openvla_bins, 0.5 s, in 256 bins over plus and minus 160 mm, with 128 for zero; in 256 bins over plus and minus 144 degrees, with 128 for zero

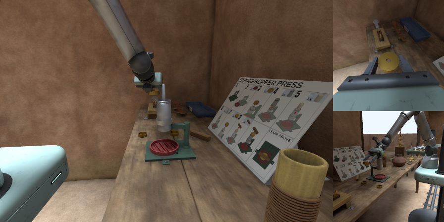R -61 -98 723, 13 30 94, 99 3 -14, 59. Base. Camera 1052, -1 -97 -25

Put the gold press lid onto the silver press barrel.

144 101 44 128 123 127 113 128 128 128
